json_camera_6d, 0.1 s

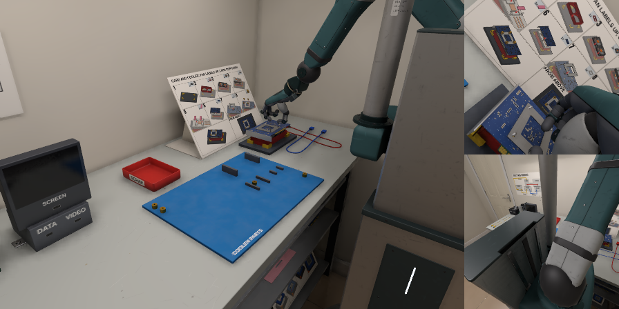R 160 -119 1148, 6 85 53, -79 -28 54, 13, tips 18 27 107, 17 67 108, 6 44 74. Base. Camera 478, 2 -90 -43
{"arm": {"position": [0.160, -0.119, 1.148], "rotation": [-0.610, 0.448, -0.654, -0.790, -0.283, 0.543], "gripper": 0.013, "thumb": [0.018, 0.027, 0.107], "index": [0.017, 0.067, 0.108], "middle": [0.006, 0.044, 0.074]}, "base": [0.000, 0.000, 0.000]}

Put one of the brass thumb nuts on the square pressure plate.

{"arm": {"position": [0.167, -0.109, 1.110], "rotation": [-0.619, 0.413, -0.668, -0.785, -0.285, 0.550], "gripper": 0.014, "thumb": [0.018, 0.027, 0.107], "index": [0.017, 0.067, 0.108], "middle": [0.006, 0.044, 0.074]}, "base": [0.000, 0.000, 0.000]}
